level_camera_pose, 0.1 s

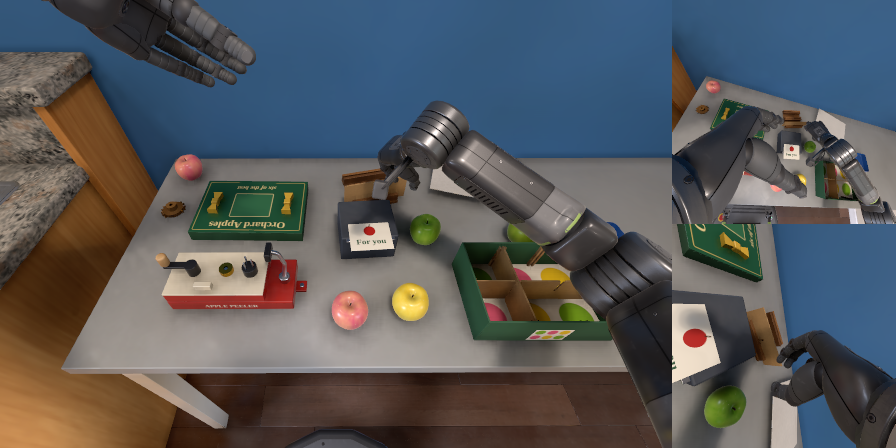R 145 429 502, 41 88 24, -59 6 81, 30, tips 15 24 124, 24 70 126, 7 69 125, -10 40 66, -21 39 60. L -97 122 337, 81 59 3, 29 -35 -89, 96, tips 15 12 123, 21 -106 124, 4 -106 125, -13 -107 122, -28 -104 102. Base. Head 0 46. Camera 572, 0 75 66, 100 0 0
R536607376541588524441506581030t500500500i500500500m500500500r500500500l500500500 L476531334581559503529465411096t500500500i500500500m500500500r500500500l500500500 B500500500 E500500

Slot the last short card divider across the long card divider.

R526606385552582523458501591030t500499500 L476531334581559503528465411096
